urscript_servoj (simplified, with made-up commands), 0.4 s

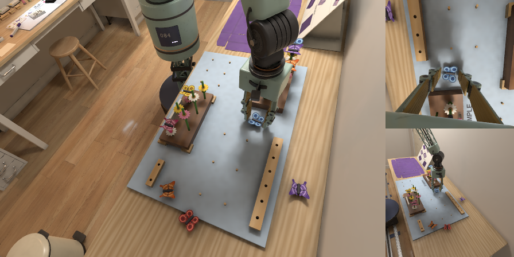R joints -31 49 99 0 33 62, 721 419 872, -1 0 -100, -52 -86 0, 60. Torso joints 158. Base. Camera 1179 317 1531, -53 -17 -83, -7 99 -15
servoj([-0.5431, 0.8489, 1.7214, 0.0080, 0.5760, 1.0794])
rq_move(168)
set_torso([0.158])
set_base([0.000, 0.000, 0.0000])

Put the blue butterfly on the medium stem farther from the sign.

rq_move(191)
set_base([0.000, 0.000, 0.0001])
